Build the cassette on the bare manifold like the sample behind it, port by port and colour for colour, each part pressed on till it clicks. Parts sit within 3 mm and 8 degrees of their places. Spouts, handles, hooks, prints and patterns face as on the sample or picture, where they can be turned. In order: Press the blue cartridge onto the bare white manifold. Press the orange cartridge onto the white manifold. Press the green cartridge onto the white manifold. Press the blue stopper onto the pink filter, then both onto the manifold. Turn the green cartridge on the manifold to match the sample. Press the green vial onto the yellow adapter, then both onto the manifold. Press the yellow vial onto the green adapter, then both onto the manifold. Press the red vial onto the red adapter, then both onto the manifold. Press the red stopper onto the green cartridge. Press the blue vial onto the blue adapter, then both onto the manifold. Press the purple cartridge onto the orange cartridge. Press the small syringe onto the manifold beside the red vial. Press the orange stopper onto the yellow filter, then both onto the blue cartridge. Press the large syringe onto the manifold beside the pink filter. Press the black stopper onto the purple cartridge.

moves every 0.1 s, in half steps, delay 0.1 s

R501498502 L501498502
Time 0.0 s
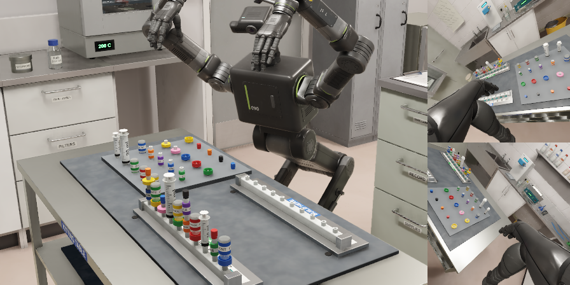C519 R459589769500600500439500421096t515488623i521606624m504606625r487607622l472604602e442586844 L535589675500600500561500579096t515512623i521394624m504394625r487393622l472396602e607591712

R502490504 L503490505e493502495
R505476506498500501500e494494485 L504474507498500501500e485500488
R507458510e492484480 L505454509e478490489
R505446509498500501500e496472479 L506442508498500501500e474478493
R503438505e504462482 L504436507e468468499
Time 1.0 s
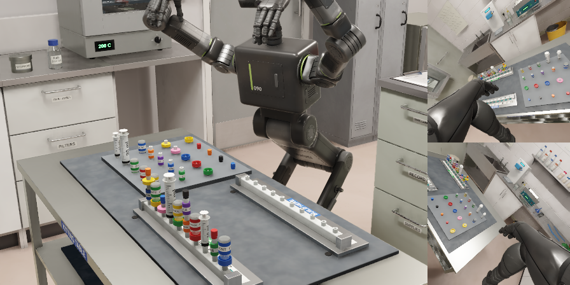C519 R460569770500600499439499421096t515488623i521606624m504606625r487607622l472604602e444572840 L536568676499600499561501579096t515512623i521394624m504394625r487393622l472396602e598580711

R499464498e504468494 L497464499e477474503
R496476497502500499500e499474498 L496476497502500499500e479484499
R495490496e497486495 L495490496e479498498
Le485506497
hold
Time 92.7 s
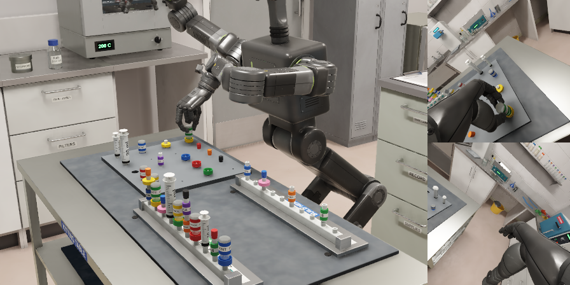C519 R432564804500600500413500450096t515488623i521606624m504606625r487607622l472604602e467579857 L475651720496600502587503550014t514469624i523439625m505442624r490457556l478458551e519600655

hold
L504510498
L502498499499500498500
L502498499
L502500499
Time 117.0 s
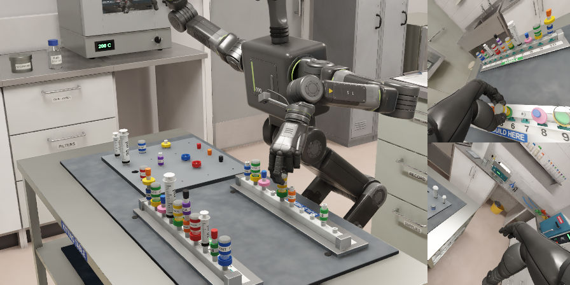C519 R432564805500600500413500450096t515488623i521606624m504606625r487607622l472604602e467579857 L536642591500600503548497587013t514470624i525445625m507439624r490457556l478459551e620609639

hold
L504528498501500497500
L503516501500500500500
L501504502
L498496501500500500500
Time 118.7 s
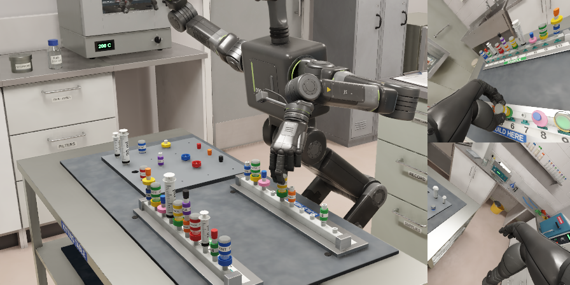C519 R432564803500600500413500450096t515488623i521606624m504606625r487607622l472604602e467579857 L536642591499600503540498592014t512469624i525444626m506438625r490457556l478459551e619609638

hold
hold
Lt507473490i496514494m499514494
Lt507470488i496515493m499515493
L500498500500498500500t507469487i496516493m499516492
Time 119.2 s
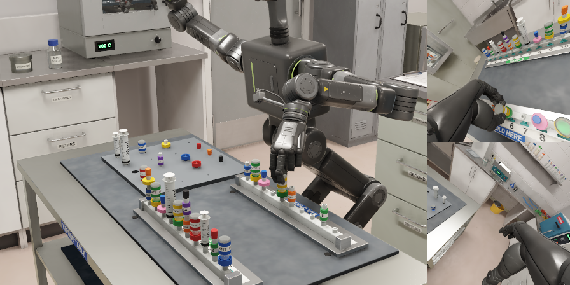C519 R432564803500600500413500450096t515488623i521606624m504606625r487607622l472604602e467579857 L536642591499600503537498593014t512470624i524444626m506438625r490457556l478459551e619609638

Lt507472489i497515494m499514493
Lt507477493i497512496m500512495
hold
Li496512495
hold
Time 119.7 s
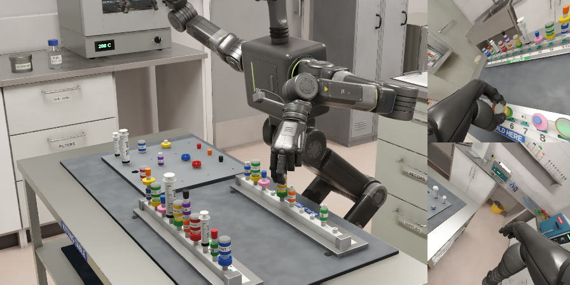C519 R432564803500600500413500450096t515488623i521606624m504606625r487607622l472604602e467579857 L536642590499600503537498593014t513470624i525444626m506438625r490457556l478459551e619609638

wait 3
Lt503488497i498506498m499506498
Lt499500500i500501500m500501500
Lt500501500i500499500m500499500
Lt500501500i500498500m500498500
Lt501501500i500498500m500498500
Lt501502500i500497500m500497500
Lt502507499i500489499m500492499r500502504l500500502
Lt502510499i499485499m500487500r500501503l500501503
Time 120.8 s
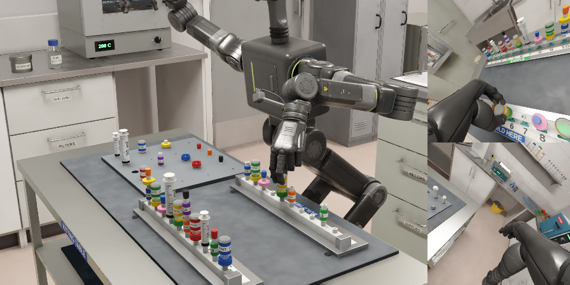C519 R432564804500600500413500450096t515488623i521606624m504606625r487607622l472604602e467579857 L536642590499600503537498593022t513474625i525440626m506434625r490457556l478458551e619609638

Lt502509499i499484499m500488500r500502507l501502506
Lt501505500m500494500r500501504
Lm500499500r500500504l500500503
Li500499500r500500502l500500502
Lr500500502
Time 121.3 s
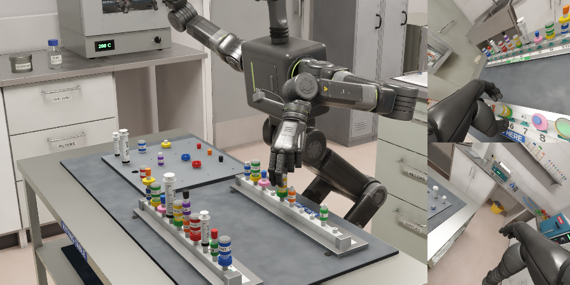C519 R432564803500600500413500450096t515488623i521606624m504606625r487607622l472604602e467579857 L536642590499600503537498593046t515484624i524423625m506422625r490459564l478461558e619609638

hold
Lr500501501l500500501
Lr500501501
L499494503500502500500r500501501
L499482503
L490474507500508500500
L474472515500516500500
L452478529500524500500
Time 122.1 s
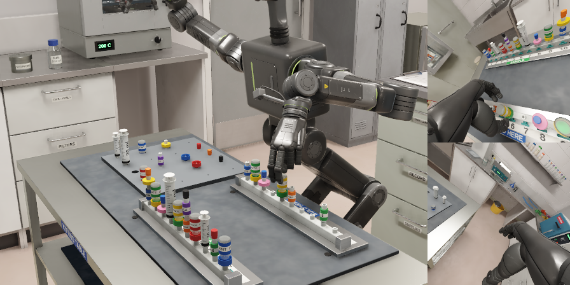C519 R432564803500600500413500450096t515488623i521606624m504606625r487607622l472604602e467579857 L536639591499600503539498592046t515484624i524423625m506422625r490460566l478461559e619609638

L432484542500532500500
L418490551500538500500
L414494551498540501500e452490480
L412498552498538501500e452488480
L415502553498538501500e450488481
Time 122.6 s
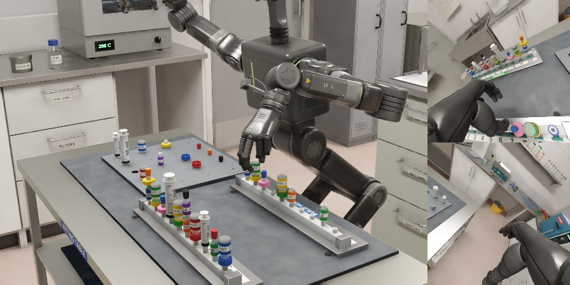C519 R432563803500600500413500450096t515488623i521606624m504606625r487607622l472604602e467579858 L516635602500600502566499575046t515484624i524423625m506422625r490460566l478460559e607607633

L416504554500540500500
L415502553500540500500
L414504551501540502500
L415506553499540503500
L415508553499538503500
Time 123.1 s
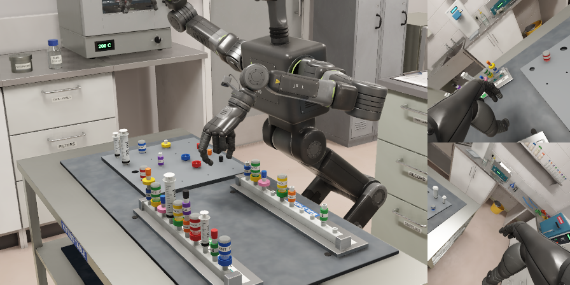C519 R432564803500600500413500450096t515488623i521606624m504606625r487607622l472604602e467579857 L494637616500600502588499548046t515484624i524423625m506422625r490460566l478460559e590605629

L416508552498538501500
L416510552500538500500e425494498
L416510552500540500500
L416512552499540503500
L416514552499538503500
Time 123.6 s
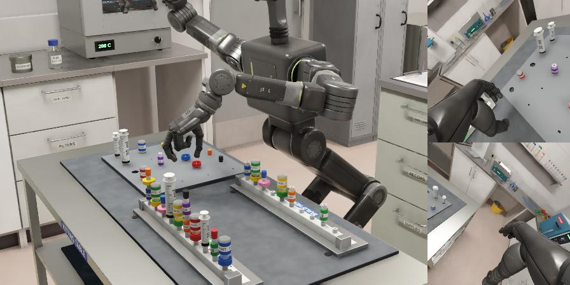C519 R432564804500600500413500450096t515488623i521606624m504606625r487607622l472604602e467579857 L472640629501600501599499514046t515484624i524423625m506422625r490460566l478460559e570605628

L418516551499538503500
L420518550498538501500
L429520545498536501500
L440520537501530502500e433508523
L458520528501522502500
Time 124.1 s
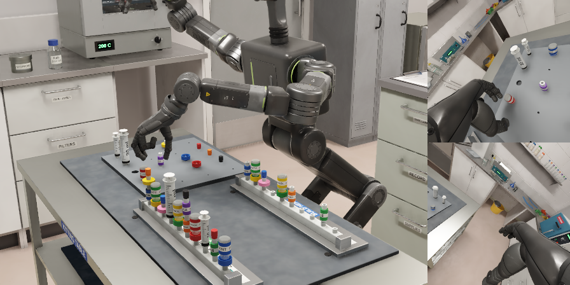C519 R431564804500600500413500450096t515488623i521606624m504606625r487607622l472604602e467579857 L451645641501600500598499481046t515484624i524423625m506422625r490460566l478460559e550608633

L477518516499512503500
L490512507
L498504501500502500500
hold
L503498501500500500500
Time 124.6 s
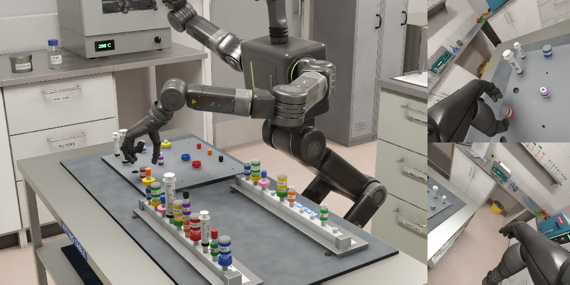C519 R432564804500600500413500450096t515488623i521606624m504606625r487607622l472604602e467579858 L446648644500600500596500473046t515484624i524423625m506422625r490460566l478460559e546609635

hold
hold
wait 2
L504496498
L505496497
hold
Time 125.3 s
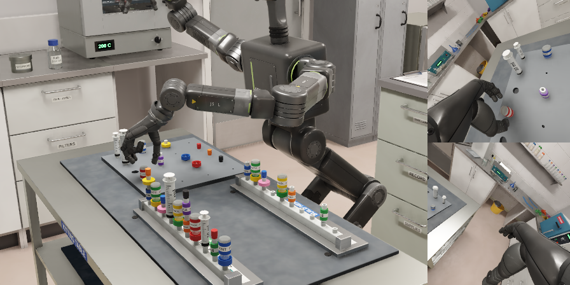C519 R432564804500600500413500450096t515488623i521606624m504606625r487607622l472604602e467579858 L446648644500600500596500473046t515484624i524423625m506422625r490460566l478460559e546609635

hold
L503498501
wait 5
L501508497t500495500i500504500m500505500
L499518498
L499526498t500495500i500504500m500505500
